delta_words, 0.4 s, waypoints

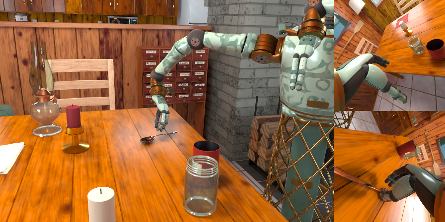R -22 379 1009, -24 97 -11, 42 0 -91, 22, tips 13 22 104, 18 57 106, 3 56 105. L 327 138 704, 0 100 0, 46 0 89, 81, tips 13 10 103, 18 -89 104, 3 -89 105. Camera 429, 1 30 95, 100 -2 0

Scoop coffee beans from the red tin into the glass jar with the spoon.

R left 3 down 36 away 3 cw 1 close 1t500500500i500500500m500500500 L right 0 tipaway 0
